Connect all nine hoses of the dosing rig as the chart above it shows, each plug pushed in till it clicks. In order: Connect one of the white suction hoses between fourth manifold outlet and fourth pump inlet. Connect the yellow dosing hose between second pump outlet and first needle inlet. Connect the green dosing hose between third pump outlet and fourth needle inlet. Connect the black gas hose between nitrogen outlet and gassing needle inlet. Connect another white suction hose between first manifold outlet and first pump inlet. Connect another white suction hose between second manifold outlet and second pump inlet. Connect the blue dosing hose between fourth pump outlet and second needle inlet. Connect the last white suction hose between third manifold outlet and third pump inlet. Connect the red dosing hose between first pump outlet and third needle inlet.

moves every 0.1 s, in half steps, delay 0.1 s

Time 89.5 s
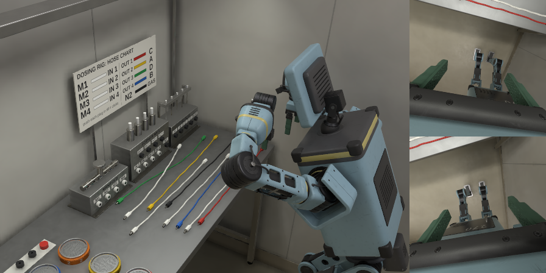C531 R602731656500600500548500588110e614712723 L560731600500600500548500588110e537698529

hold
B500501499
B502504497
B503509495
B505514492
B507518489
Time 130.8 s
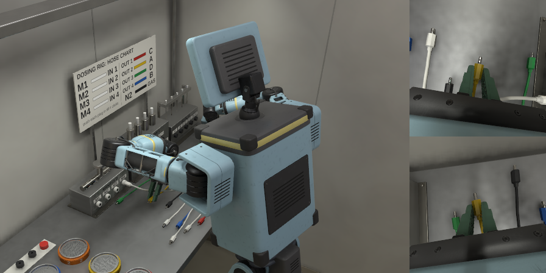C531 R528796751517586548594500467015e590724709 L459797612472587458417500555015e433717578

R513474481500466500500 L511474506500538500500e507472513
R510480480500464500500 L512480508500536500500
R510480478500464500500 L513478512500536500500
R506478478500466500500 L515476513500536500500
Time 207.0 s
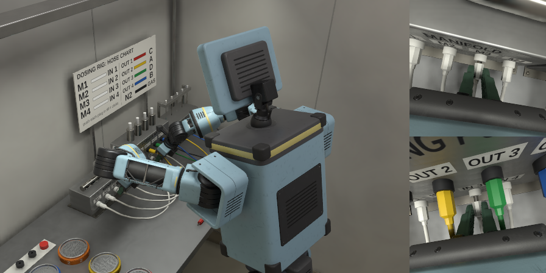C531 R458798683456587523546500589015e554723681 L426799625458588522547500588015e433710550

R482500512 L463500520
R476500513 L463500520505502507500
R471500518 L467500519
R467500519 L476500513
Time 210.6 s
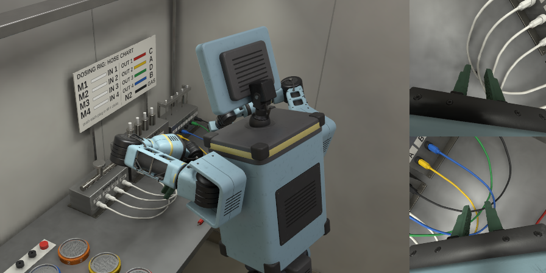C531 R531779707487587548597501525027e611708698 L476788607453587481462500593027e445712575

R598528550500532500500e569514488 L561508480500468500500e530500539
R599528547500534500500e567516487 L563510479500468500500e527518531
R597524548502534500500e562516484 L563508479500470500500
R598526550500532498500e560512482 L561510480500470500500
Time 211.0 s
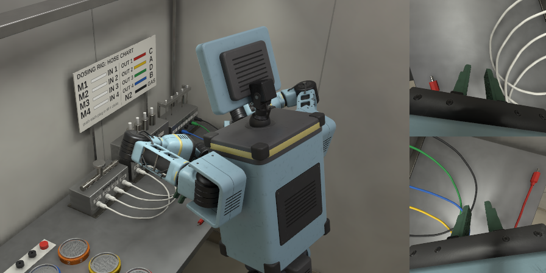C531 R549784717498587550600501503027e623711696 L488790603458586472444500583027e450713581

R597528548500532498500e555514481 L559512480500470498500
R597526546500534500500e551512480 L557514480500470498500
R593530538500536500500e543510481 L551518478500468500500
R582536524500536500500e526508489 L545524473500468500500
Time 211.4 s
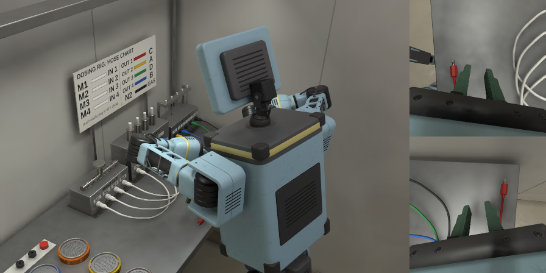C531 R570790727511587548598500478027e636713692 L501792599466586463427500568027e455719586

R565536507502534500500 L536526474500472500500
R545530499502528500500 L526526478500478500500
R525520495500518500500 L516516487500486500500
R511512496500508500500 L507508495
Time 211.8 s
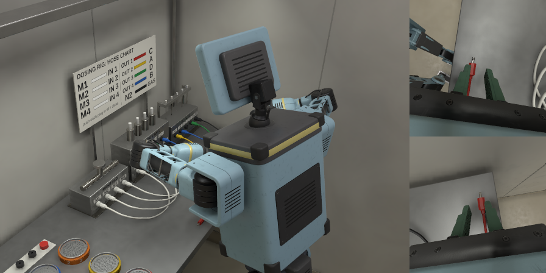C531 R586798730523587544588500453027e640716690 L510798593474586457414500550027e457726587

hold
hold
R499518504 L502522498502498500500
R500536508 L503540495502498498500
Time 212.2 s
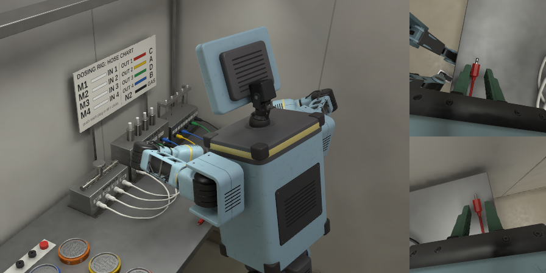C531 R587799730524587544587500451027e639716690 L510799593475586456413500549027e457728587

R502538508 L501540496500498498500
R499528506 L498528498
L500516498
R500504500
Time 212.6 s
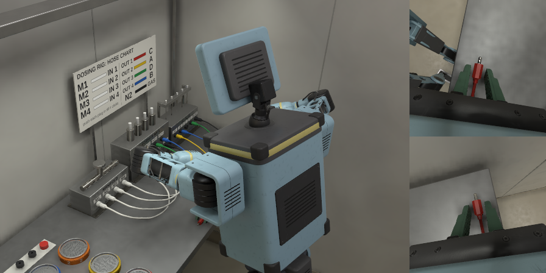C531 R586806731524587544587500451027e637718691 L510807592476587456412500548027e458732586

hold
R502500500500500498473 L500502500500500500473
hold
hold
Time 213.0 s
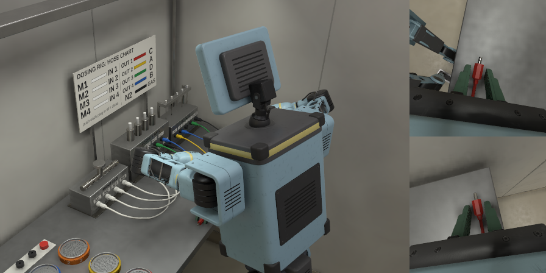C531 R587806731525586544587499451016e637718691 L510807592476587456412500548018e458732586

hold
R498486498 L500488502
R495462495 L503464505
R495458493 L504458507
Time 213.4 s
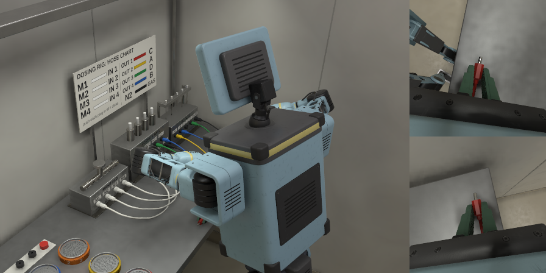C531 R586804731525586544587499452015e638717691 L511805592476587456412500548015e457730586

R497478495 L503476504
L500494500
hold
hold
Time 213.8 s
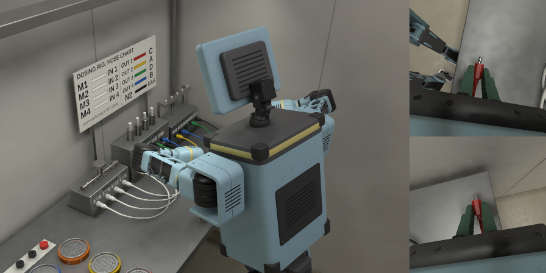C531 R586800730525586544587499451015e639716690 L511800593476587456412500548015e457728587

hold
R502500500
L502500500
R502500500
hold
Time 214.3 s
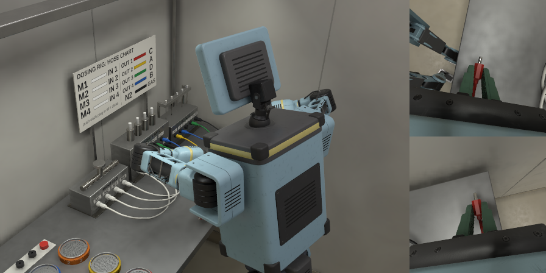C531 R586800730525586544587499451015e639716690 L511800593476587456412500548015e457728587

hold
hold
R485492505500492500500 L487492509500508500500
R468482513500482500500 L474482522500518500500
R451472518498472500500 L460472533500528500500
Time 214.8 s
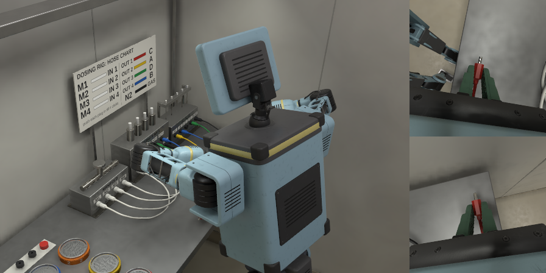C531 R584799731523586545589500455015e638716691 L509799594474587457414500552015e457726587

R441466520498466500500 L453466538500534500500
R435464523500464500500e479482508 L449462543500536500500
R433464524502464500500e475482509 L450464545500536500500e498438500
R433466520502464500500e474486511 L451468549502536500500e501428504
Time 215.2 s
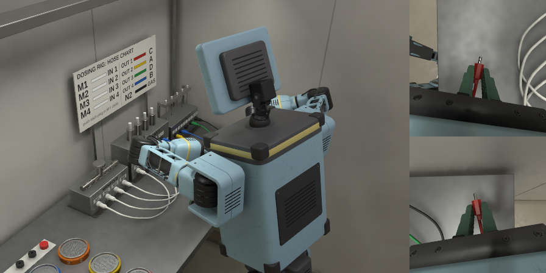C531 R571791736511587549598500479015e634713693 L499791602465587465430500571015e455715586

R436476517500464498500e474490511 L455474550500534500500e500448502
R434474517502462498500 L458472553500534502500
R434474515502462498500 L460476555500534502500
R435480513501464496500 L460482557500536500500
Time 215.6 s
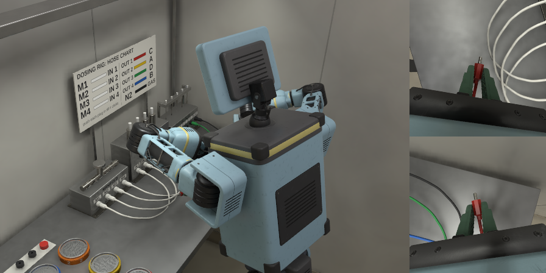C531 R557785739498586551600498507015e627711695 L489785614456587476451500587015e456706586

R436480515503466495500 L459482561502536500500
R435482513503466495500 L460482563502536500500
R435482511501464496500 L462482563500536500500
R435482511501464496500e461488508 L462482563500536500500
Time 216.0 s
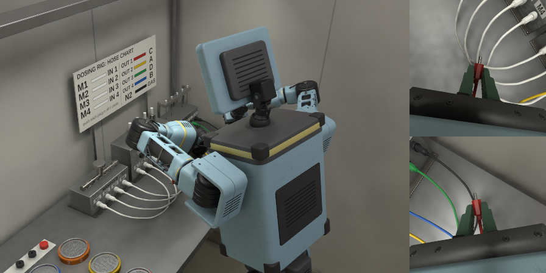C531 R542781742487586550594494533015e619710697 L480782627452587488476500597015e455702585

R435482513503464495500e458486506 L462482563500538500500
R437482513503466495500 L462482563500538500500e492496491
R437482511503466495500 L462480563502536500500
R435490511503464495500 L463488560500536500500
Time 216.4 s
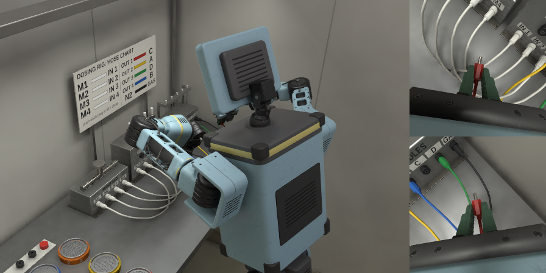C531 R530777744478585548583491554015e613707698 L473778639450587500500500600015e455701584

R431492512503464495500 L461488561500536500500
R429510514503464495500 L457500562500536500500
R428530516505464495500 L451510561502534500500
R430554518505468495500e424532497 L450520555502530500500
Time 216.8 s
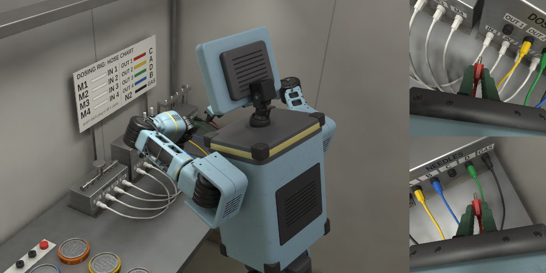C531 R513778747468585541563486577015e598710698 L463777654453587515530500595015e453702583

R434568517507474496500e423540491 L452528546500524500500
R450564514505480497500 L464528534500518500500
R465550511504486497500 L474520524502514500500
R483526507 L488510511
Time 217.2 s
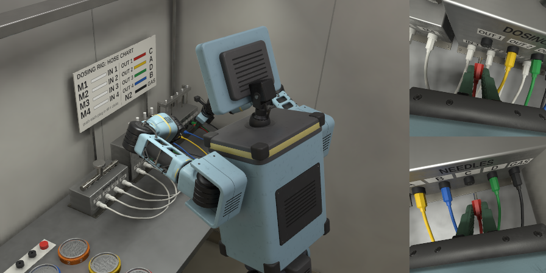C531 R500791751463585538547482586015e584719696 L453782663456587523545500589015e453707583

R494510501502498500500
R500500500
hold
L500500500
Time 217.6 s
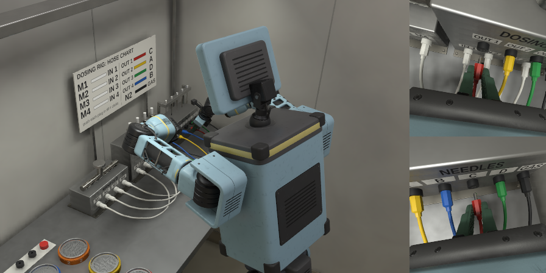C531 R499793751463584538546481587015e583720695 L452783664456587524547499588015e452707583

hold
hold
R500500502
hold
R500500500
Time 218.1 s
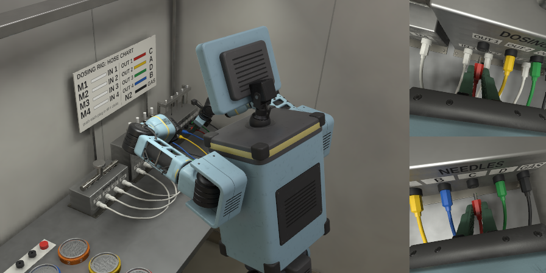C531 R499793751463584539546481587015e583720695 L452783664456587524547499588015e452707583

hold
hold
R493500504 L493500504498502500500
R485500507500498500500 L485500509
R481500508 L484502511
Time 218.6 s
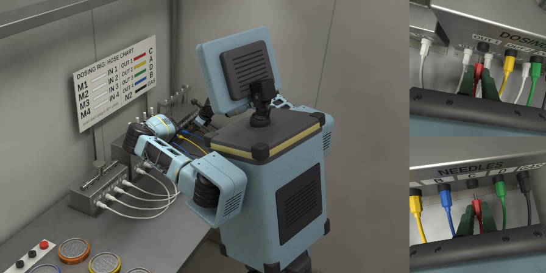C531 R498793752463584539546481587015e582720695 L452783664456587524547500588015e453707583

R483500507 L482500510
R489500506 L476500513
R493498505 L469500516
R491498506 L465500519
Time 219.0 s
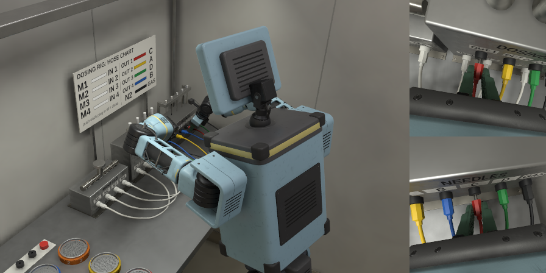C531 R495794753463585538545481587015e577722694 L447783667457587523548500588015e453709584

R489500506 L460500522
R487500507 L465500519
R484500509
R476500513
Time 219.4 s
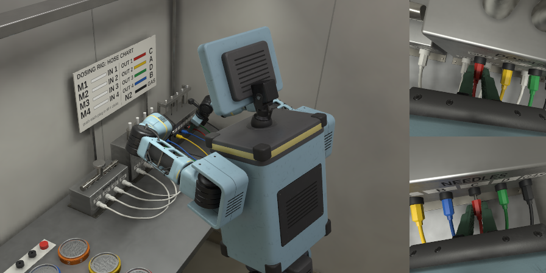C531 R495794753463585538545481587015e575723693 L446783667458588522547501588015e454709585

R473500516 L467500519
R469498518502500502500 L478500513
R465500519 L489500508
R471500518 L493500505
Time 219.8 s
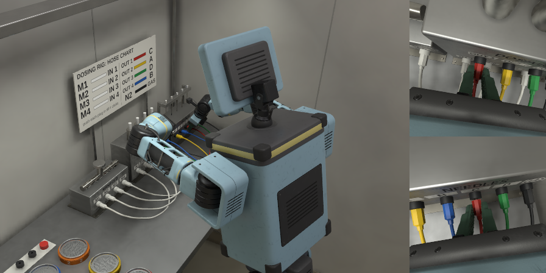C531 R493794754465586537545481587015e570725690 L446783667458588522548501588015e454709585

R475498515 L497500505
R487498509 L500500502
R502498502 L504500499
R504498499 L504500499
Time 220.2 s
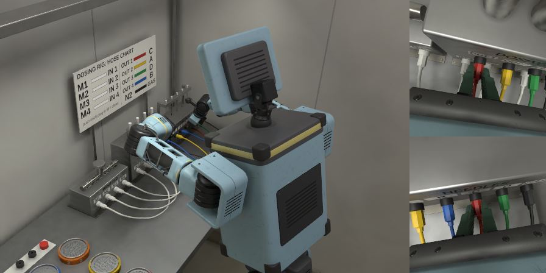C531 R493794754465586537545481587015e574723692 L446783667457587523548500588015e453708584

R502498498
hold
hold
R502498498500498502512 L502500498500500500512
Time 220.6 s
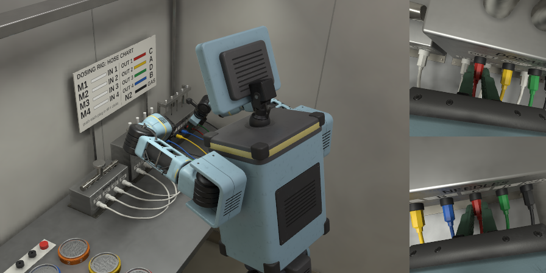C531 R493794754463585538545480587015e574723693 L446783667456587523548500588015e453708584

hold
hold
hold
R504492497e507484505 L504494497
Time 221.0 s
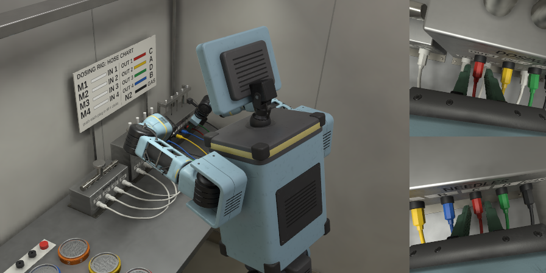C531 R493793754462584538545480587027e575723693 L447783667456587524548500588027e453708584

R512474489 L511480494
R522452477498502500500 L520464488500498500500
R532440465496506503500 L533458481500494500500
R536438456493512505500 L544462477500488500500
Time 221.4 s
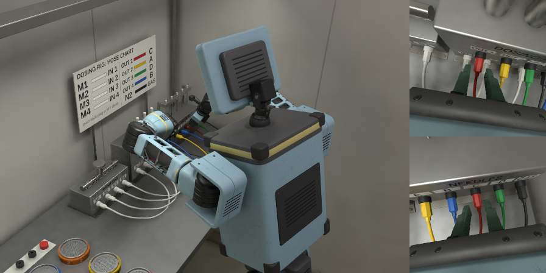C531 R498784749462584538547482586027e584714696 L451776665456587523546500589027e452704583

R537446452487518507500 L549474472500482500500
R535456450485522509500e556464507 L551482471500478500500
R533464451484524509500e552470504 L549488470500476500500
R530470455485522509500e543480502 L544490473500478502500
